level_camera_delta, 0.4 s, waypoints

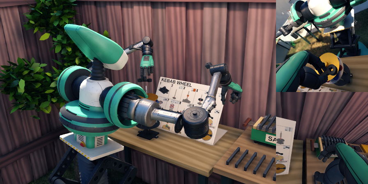R 417 588 1355, -7 99 15, 92 1 38, 34, tips 15 22 124, 24 71 126, 6 71 126, -10 40 66, -22 39 59. L 12 556 1664, 0 100 0, 13 0 99, 7, tips 15 -35 124, 23 -56 125, 6 -57 125, -10 -43 56, -22 -42 51. Base. Camera 888, -2 36 93, 100 5 0

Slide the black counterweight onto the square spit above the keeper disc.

R500500500500500500499t500501500i500500500m500500500r500500500l501501499 L523487425499553500493t503483494i498510496m500506497r500500500l501500500 B500500500
